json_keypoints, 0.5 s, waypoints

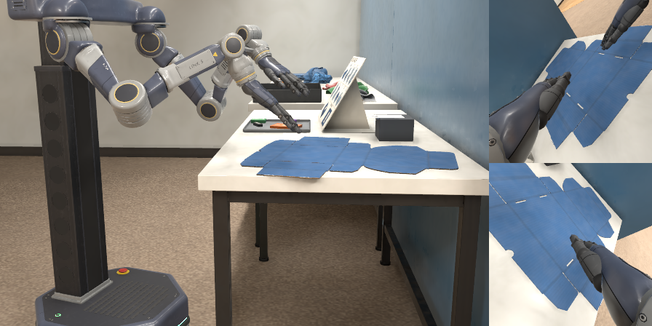R 578 -60 866, -16 -6 -98, 92 36 -18, 28, tips 55 104 74, 26 140 101, 4 153 102, -17 145 97, -39 122 87. L 539 199 925, 3 -1 -100, -96 29 -3, 29, tips 56 -104 74, 26 -141 100, 5 -153 102, -18 -144 97, -40 -123 85. Base. Camera 1086 -1424 1090, -37 91 -21, 93 37 -1
{"right": {"points": [597.5, -52.1, 984.0, 555.9, -68.2, 870.1, 599.6, -50.9, 861.7], "thumb": [55.5, 103.9, 74.1], "index": [26.3, 140.0, 101.3], "middle": [4.4, 153.4, 102.0], "ring": [-17.4, 145.0, 97.3], "little": [-39.3, 121.6, 87.2]}, "left": {"points": [535.2, 201.1, 1044.5, 515.4, 206.4, 923.7, 561.8, 192.3, 925.3], "thumb": [55.6, -103.6, 74.4], "index": [26.1, -141.2, 99.9], "middle": [4.6, -153.1, 102.0], "ring": [-17.9, -144.5, 97.1], "little": [-39.8, -123.2, 84.8]}, "base": [0.0, 0.0, 0.000]}

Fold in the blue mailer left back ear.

{"right": {"points": [597.3, -52.0, 983.8, 555.5, -68.2, 869.9, 599.5, -50.8, 861.4], "thumb": [55.3, 104.0, 74.0], "index": [27.0, 143.8, 96.4], "middle": [4.6, 152.8, 102.6], "ring": [-17.4, 145.1, 97.2], "little": [-39.4, 121.7, 86.0]}, "left": {"points": [585.8, 172.6, 1006.7, 550.2, 182.3, 889.9, 596.3, 167.7, 884.8], "thumb": [55.5, -103.3, 75.1], "index": [26.6, -143.8, 96.0], "middle": [4.8, -152.9, 102.2], "little": [-39.7, -123.1, 85.3]}}
